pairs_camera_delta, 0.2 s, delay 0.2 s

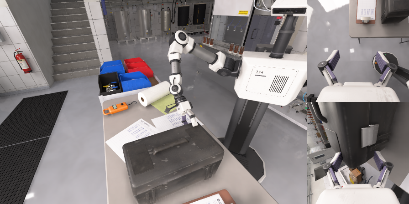R 196 130 745, 31 91 -28, -17 34 92, 86. L 663 -1 313, -47 84 27, -28 -43 86, 96. Camera 683, -6 -83 -56

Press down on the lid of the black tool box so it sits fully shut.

R: position x=+0 y=+5 z=+3 | L: position x=+0 y=+0 z=+0 rotation rx=+0.0 ry=+0.0 rz=+0.1
